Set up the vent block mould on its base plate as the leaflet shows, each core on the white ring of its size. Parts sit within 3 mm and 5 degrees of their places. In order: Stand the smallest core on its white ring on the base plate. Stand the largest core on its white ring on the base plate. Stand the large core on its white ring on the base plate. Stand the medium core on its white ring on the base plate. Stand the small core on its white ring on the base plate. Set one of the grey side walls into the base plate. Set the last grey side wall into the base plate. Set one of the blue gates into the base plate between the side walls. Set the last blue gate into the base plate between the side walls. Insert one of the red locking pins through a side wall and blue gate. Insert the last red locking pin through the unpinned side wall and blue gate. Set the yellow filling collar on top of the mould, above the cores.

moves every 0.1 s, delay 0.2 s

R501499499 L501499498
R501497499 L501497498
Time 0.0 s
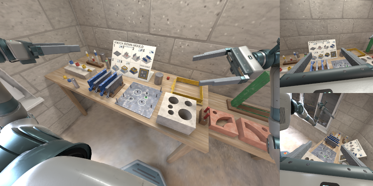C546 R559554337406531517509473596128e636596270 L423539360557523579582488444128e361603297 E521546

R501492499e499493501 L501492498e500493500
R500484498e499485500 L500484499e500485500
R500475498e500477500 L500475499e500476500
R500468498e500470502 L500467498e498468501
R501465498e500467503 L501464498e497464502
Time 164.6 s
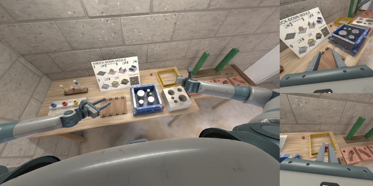C557 R585649388510557581599500488013e647585293 L437659334543558570585500448050e341584250 E491557

R416497497500475501500
R417497497500474501500
R417498496500475501500
R418498495500475500500
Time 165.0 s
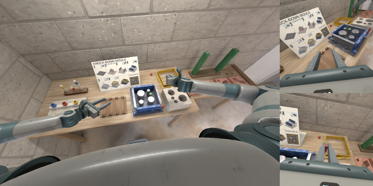C557 R559647388489557581599499513013e641589300 L437659334543558570585500448050e341584250 E491557

R418499495500475500500
R418498494500475500500
R418498494500476501500
R418499494500477501500
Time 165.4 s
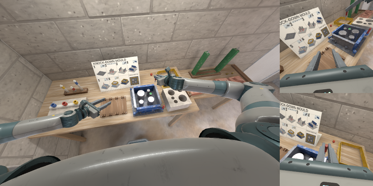C557 R530647387466558574591500542013e632593309 L437659334543558570585500448050e341584250 E491557

R419499494500478500500
R420501494500479500500
R424510494500480500500
R431522495500482500500
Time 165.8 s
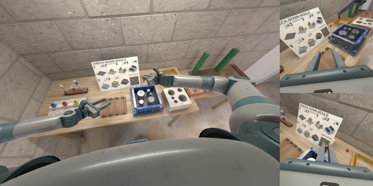C557 R505647386448557563577500564013e620594320 L437659334543558570585500448050e341584250 E491557

R446537495500485500500
R462547495501487500500
R479546496500491500500
R491539497500494501500
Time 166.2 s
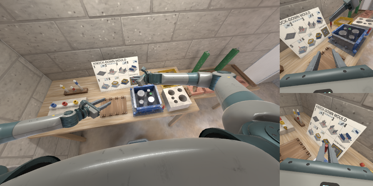C557 R484651385437558552564500577013e606596330 L438659334543558570585500448050e341584250 E491557

R498525498
R501514498
R501506498
hold
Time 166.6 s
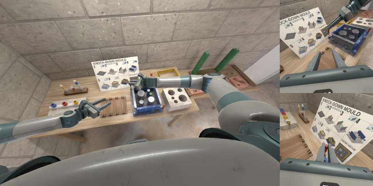C557 R476665384432557546556500583013e600601329 L438659334543558570585500448050e341584250 E491557

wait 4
R502498500
hold
hold
hold
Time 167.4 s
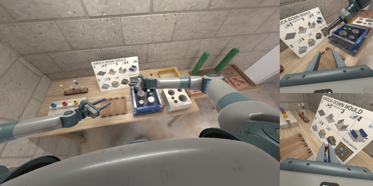C557 R476668384432557545556500583013e599602329 L437659334543558570585500448050e341584250 E491557

hold
R501500499
R501501499
R501503499
R501504499
R501505499
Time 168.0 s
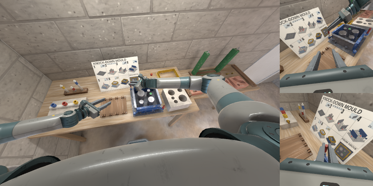C557 R477668384432557545556500583013e600602329 L437659334543558570585500448050e341584250 E491557

R501506499
R501506499
R501506499
R501507499
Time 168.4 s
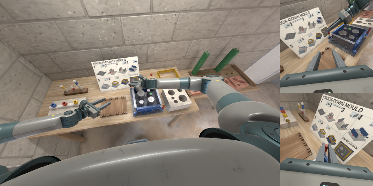C557 R477670384432557545556500583013e599603329 L437659334543558570585500448050e341584250 E491557

R501507498
R501507498
R501506499
R501506499500500499500
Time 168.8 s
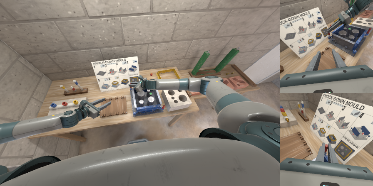C557 R477672384432557545556500583013e599604328 L437659334543558570585500448050e341584250 E491557

R501506499
R501507499
R502507499
R502507499
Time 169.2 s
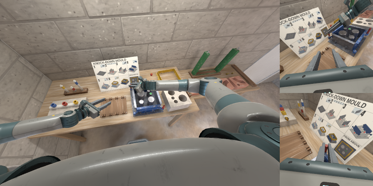C557 R477674384432557545556500583013e598605328 L437659334543558570585500448050e341584250 E491557

R502507499
R501507499
R501507499
R501505499
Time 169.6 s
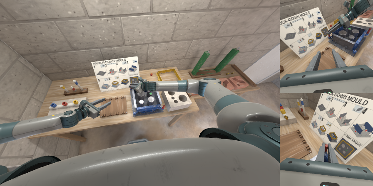C557 R477677384432557545555500583013e597607327 L438659334543558570585500448050e341584250 E491557

hold
hold
R501499499
hold
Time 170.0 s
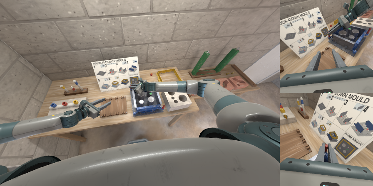C557 R477678384432557546555500583013e597608327 L437659334543558570585500448050e341584250 E491557

hold
hold
hold
hold
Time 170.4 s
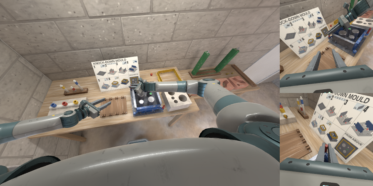C557 R477678384432558545556500583013e597607327 L437659334543558570585500448050e341584250 E491557

R501499499500500500511
hold
hold
hold
R501495499
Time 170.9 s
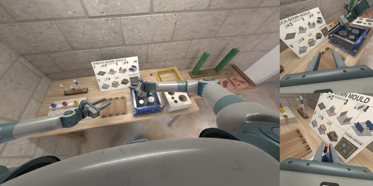C557 R477678384432558545556500583024e597607327 L437659334543558570585500448050e341584250 E491557

R501486498
R503473499500501500500
R506458500500503500500
R516449503500506499500
R531448506500508499500
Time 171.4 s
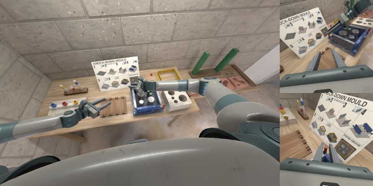C557 R477674384432558546556500583024e598605327 L437659334543558570585500448050e341584250 E491557

R547457508499511499500
R562471511498513499500
R570484513498515498520
R575493514498516498500e542490476
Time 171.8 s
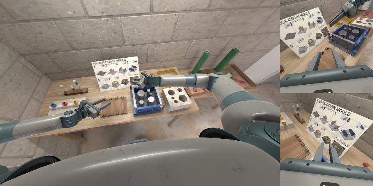C557 R487659386438559551563499577024e606597329 L438659334543558570585500448050e341584250 E491557

R576498514498517498500
R578499514498518498500
R577501515498518498500
R577504516498518498500
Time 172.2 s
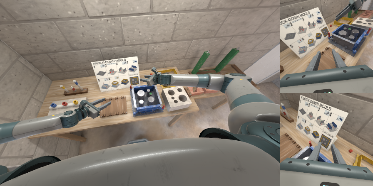C557 R509657391448561560576500565044e619593322 L437659334543558570585500448050e341584250 E491557

R576509519497518498500
R574515522497519498500
R569523525497518498500
R561531530498517499500
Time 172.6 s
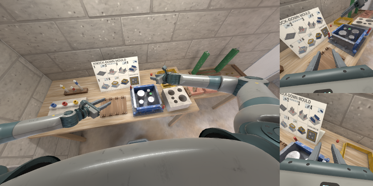C557 R533659396462564567587500550044e629590314 L437659334543558570585500448050e341584250 E491557

R551540533498516499500
R537548536498514499500
R525550534498512499500
R513546530499509499500
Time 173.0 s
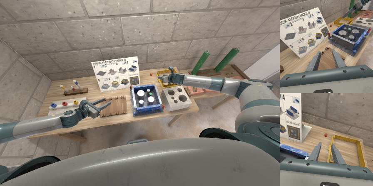C557 R552669406475566571594500533044e632591311 L437659334543558570585500448050e341584250 E491557

R506535522499507499500
R501522513
R500511506
hold
